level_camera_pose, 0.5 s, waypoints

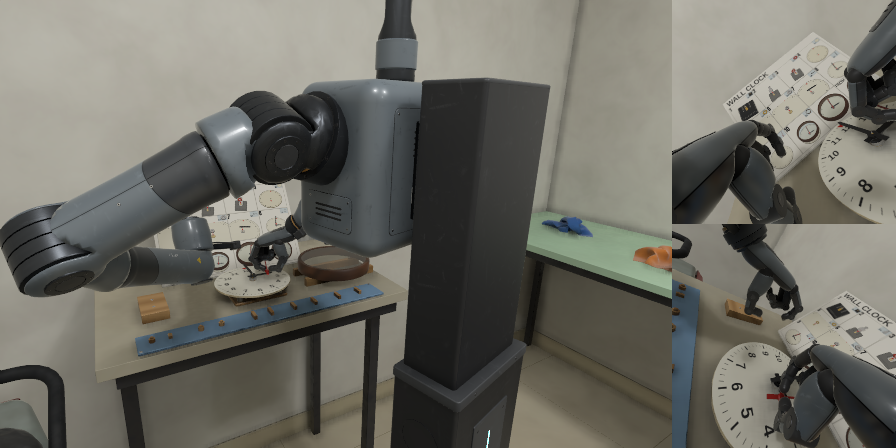R -179 422 1017, -14 99 4, -95 -15 26, 0, tips 17 34 108, 25 55 109, 6 44 65, -13 42 58. L -338 394 960, -14 92 36, 35 39 -85, 26, tips 17 -17 108, 27 -75 109, 6 -43 74, -13 -40 67. Base. Camera 483, 0 27 96, 100 -1 0
R455606504486599504405485526000t500500500i500500500m500500500r500500500 L416599490486592536535539415026t500500500i500500500m500500500r500500500 B500500500

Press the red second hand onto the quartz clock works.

R445605506500600500400500501000t501505498i500497498r500499501 L416598490486592536535539415026t500501500
